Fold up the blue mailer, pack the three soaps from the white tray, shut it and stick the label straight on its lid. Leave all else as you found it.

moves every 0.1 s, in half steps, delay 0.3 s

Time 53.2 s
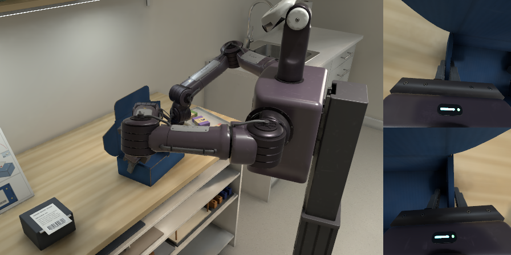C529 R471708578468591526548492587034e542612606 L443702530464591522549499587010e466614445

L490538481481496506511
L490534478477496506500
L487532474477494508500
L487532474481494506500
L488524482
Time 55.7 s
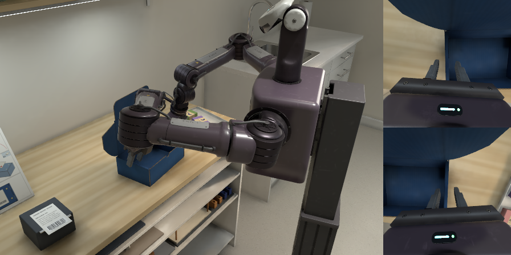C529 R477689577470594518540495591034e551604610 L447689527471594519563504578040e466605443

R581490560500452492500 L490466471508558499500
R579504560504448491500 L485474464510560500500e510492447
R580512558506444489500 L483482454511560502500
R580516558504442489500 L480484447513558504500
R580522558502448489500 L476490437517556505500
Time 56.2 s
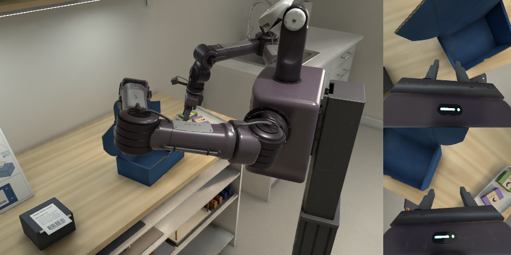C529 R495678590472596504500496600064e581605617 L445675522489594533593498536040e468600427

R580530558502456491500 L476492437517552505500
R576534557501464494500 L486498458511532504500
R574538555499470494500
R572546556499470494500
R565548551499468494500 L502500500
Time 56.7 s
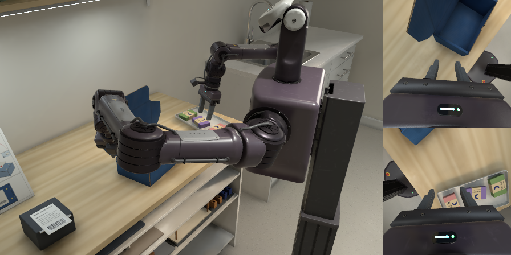C529 R517684607482598495452496588064e603613615 L439671507508588546598500482040e472601411

R540530527499478496500 L502500498500500500500
R513508506
hold
hold
hold
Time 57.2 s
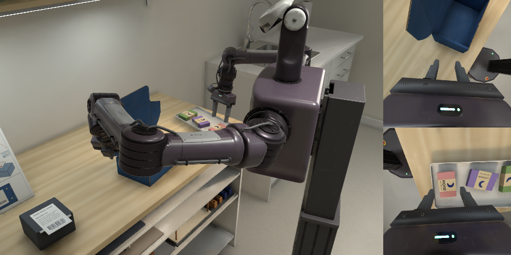C529 R534695620488599489430500572064e613617611 L438671506510588547597501478040e472601409

hold
hold
L504498497
hold
hold
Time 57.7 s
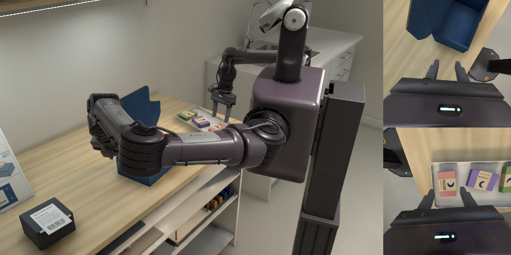C529 R534695620489599489430500571064e613617611 L438671506510588547597501478040e472601409

hold
R499530494
R497560493
R497562493
R497548493500502500488
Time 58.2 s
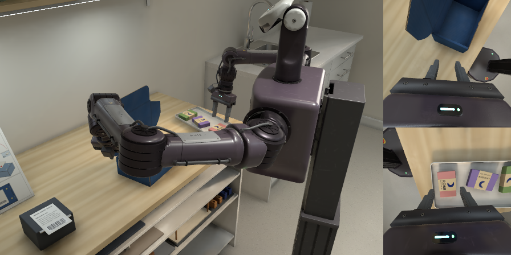C529 R534695620488599489430500571064e613617611 L439671506510588547597501478040e472601409

R499526494
hold
hold
hold
hold
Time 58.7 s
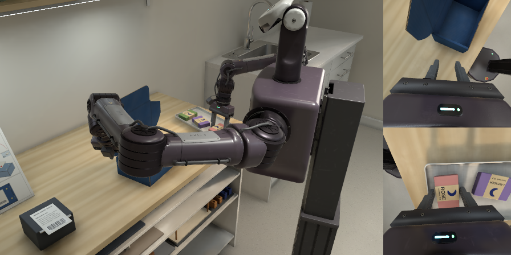C529 R533708619489599489431500572064e609617613 L438671506510588547597501478040e472601409

R502494498
R500472498500500500497
R495448493500502500500
R474440470502514500500
R449442449502526500500 L501498496
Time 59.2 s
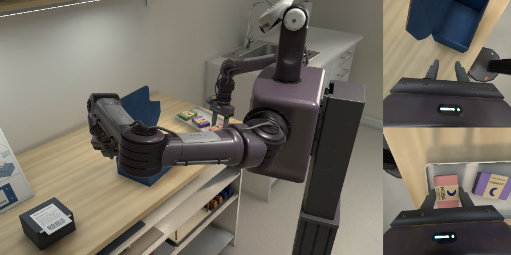C529 R533707619489599489431500572054e610617612 L438671506510588547597501478040e472601409

R433450437502528500500
R430456434500524498500e426474520 Le499502504
R430460432500520498500e420466517
R430458434502520500500
R432462432500522500500
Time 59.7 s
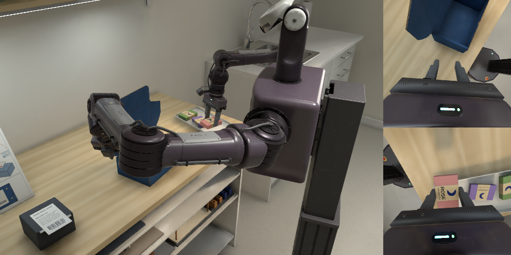C529 R521693608487599492444499583054e604615614 L438671506510588547598501478040e472601409

R430462432500524500500e404460498
R428466432502530500500e396448487
R426470433502538500500e394438476
R426478433502546498500e389444464
R428486430502550498500e387450452
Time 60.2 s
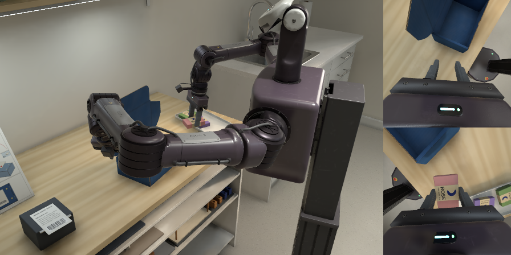C529 R501682590487599496464499593054e581605617 L438671506510588547597501478040e472601409

R429494428502550500500e392466445
R429502426502548502500e397486442 Le498492509
R431514428501550504500e404506443
R431520428499552506500e411516442
R432526430497552507500e419524438
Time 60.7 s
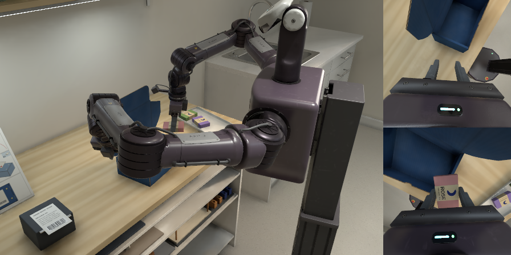C529 R480679571489599504507497600054e551591607 L438671506510588547598501478040e472601409

R437528437497548507500e429528438
R462516462497528507500e458518461
R491504487499510504500
hold
hold
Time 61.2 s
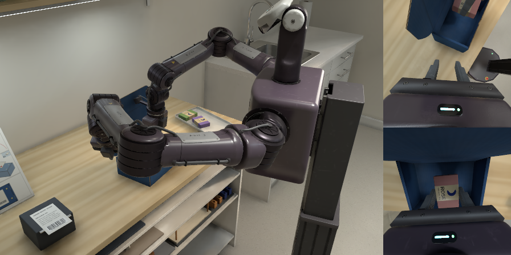C529 R461686552488599508551499586054e528595590 L438671505510587548597501478040e473600409

hold
hold
R500498502
R501498506
hold
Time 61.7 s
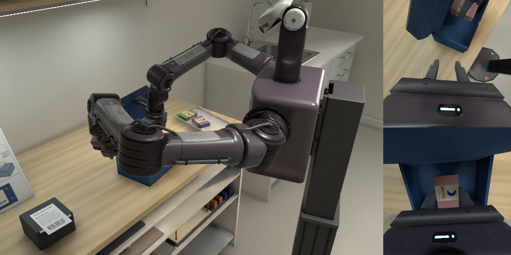C529 R461686552486599508552500585054e527595589 L438671506510587548597501478040e473600409

hold
hold
hold
R504536499
R504574499
R504590499
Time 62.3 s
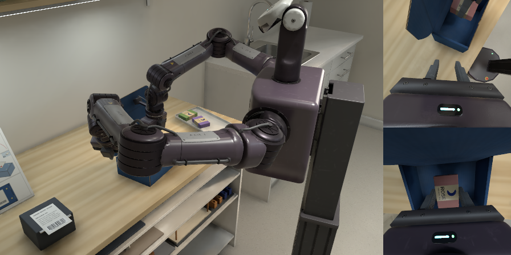C529 R460686553486599508552500585054e527595589 L438671506510587548597501478040e473600409

R502582500
R504560499
R504532499500500500507
R504512501
hold
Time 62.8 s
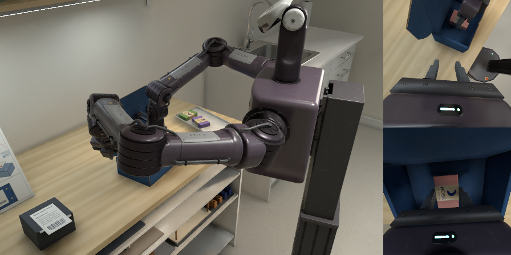C529 R460704552487599508552500585054e524606588 L438671506510587547597501478040e473600409

hold
hold
hold
R502494500
R502468500
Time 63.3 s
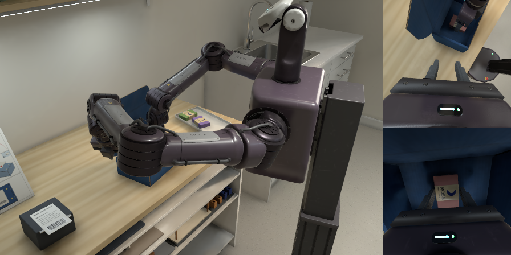C529 R461709552487599508552500585061e523608588 L438671506510587548597501478040e473600409

R502440500
R502430502
R507430505500496500500
R524432530504484497500
R545436556505472495537e548456538
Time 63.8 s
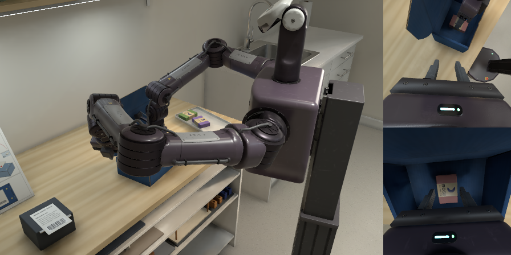C529 R460700552487599508552500585061e524605589 L438671506510587548597501478040e473600409

R557446573506470497500e562462547
R562458580506474497500e570462546
R562468582503476495500e573464541
R559476584503474495500e575478541
R559488586504472497500e577498540
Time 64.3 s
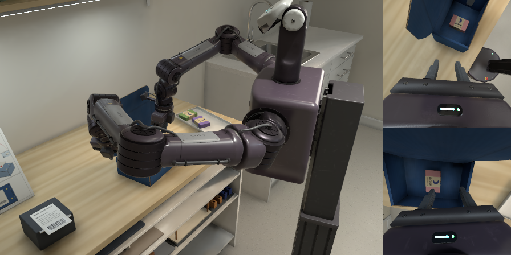C529 R470683565487599509534496594061e535595597 L438671506510587548597501478040e473600409

R560498588504470497500e579510538
R560508588501466494500e573516533
R557514587500460492500
R553518588500464492500
R552522590499470492500
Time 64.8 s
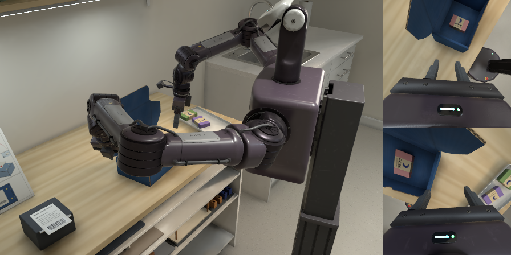C529 R486680589488599508508492599091e559591609 L438671506510587548597501478040e473601409

R550524590499474492500
R550524590499478494500
R550524590499480494500
R549526588499478494500
R547530585499472492500
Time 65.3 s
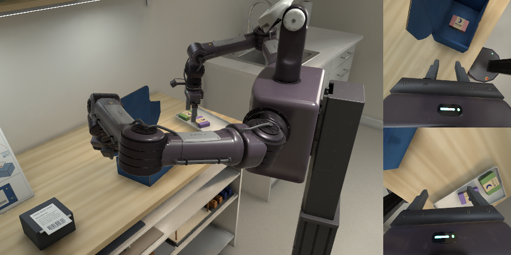C529 R501686614493600504477495597098e576597615 L438671506510587547597501478040e473600409

R543534577498470490500
R525522546499480494500
R509506513
hold
hold
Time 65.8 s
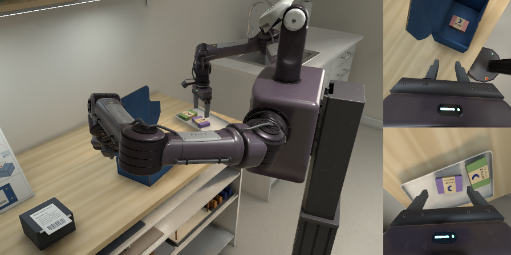C529 R513694637500600500455500589098e581602617 L438671506510588547597501478040e473600409

hold
hold
R499498496
hold
R501496496
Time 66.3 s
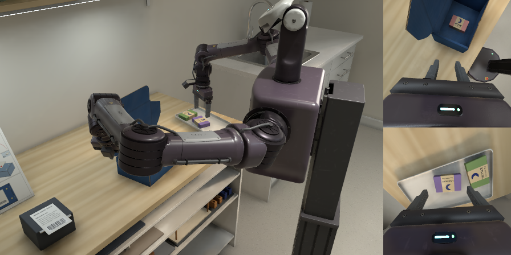C529 R513695638500600500454500589098e581603617 L438671506510588547597501478040e473600409

hold
hold
R500530498500498500495
R498560498e474530503
R500564498
